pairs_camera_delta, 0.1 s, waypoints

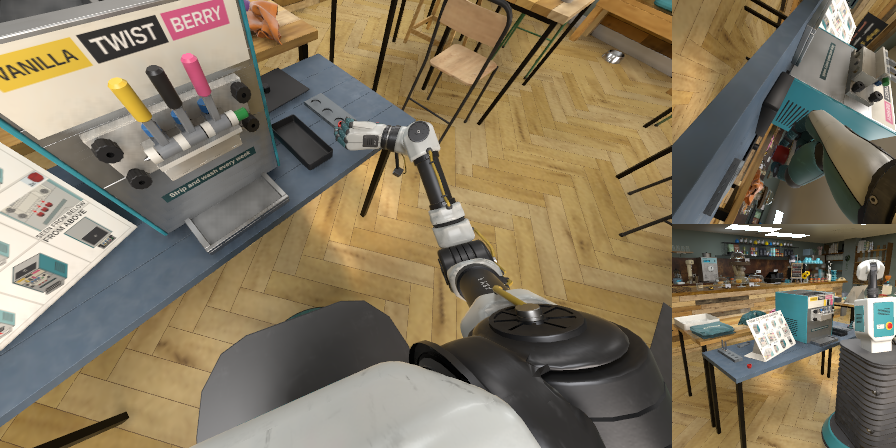R 20 -283 659, -49 -67 56, -87 41 -28, 14, tips 15 25 124, 16 64 125, 7 45 63, -10 42 56, -22 41 51. Base. Head -20 52. Camera 1245, 7 -45 -89

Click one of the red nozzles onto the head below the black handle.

position x=-40 y=+21 z=-37 rotation rx=+3.7 ry=-3.7 rz=-1.8 grip=-14 thumb thumb_x=+1 thumb_y=+11 thumb_z=-3 index index_x=+1 index_y=-10 index_z=-3 middle middle_x=+0 middle_y=+0 middle_z=+0 ring ring_x=+0 ring_y=+0 ring_z=+0 little little_x=+0 little_y=+0 little_z=+0 | base forward=+1 left=+0 turn_left=+0.0 | head pan=-0.6 tilt=-0.1
